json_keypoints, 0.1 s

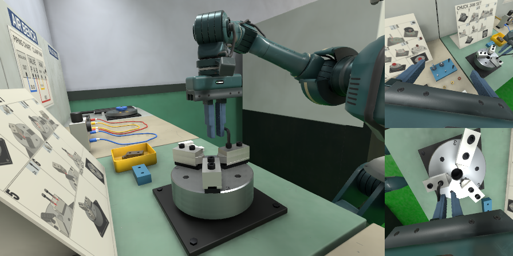R 490 -67 147, 0 1 -100, 98 19 0, 12. L 393 317 318, 76 -25 -60, -40 -91 -13, 110. Base. Camera 624 343 263, -19 -95 -24, -98 21 -6
{"right": {"points": [489.5, -68.5, 266.6, 474.0, -70.5, 146.6, 505.5, -64.4, 146.7]}, "left": {"points": [302.5, 347.2, 390.4, 367.2, 258.5, 309.3, 419.6, 376.3, 326.6]}, "base": [0.0, 0.0, 0.000]}

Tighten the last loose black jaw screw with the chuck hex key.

{"right": {"points": [455.1, -68.4, 267.0, 439.4, -69.4, 147.0, 471.3, -65.4, 147.1]}, "left": {"points": [302.3, 347.4, 390.5, 367.1, 258.7, 309.4, 419.4, 376.4, 326.7]}, "base": [0.1, 0.0, 0.000]}
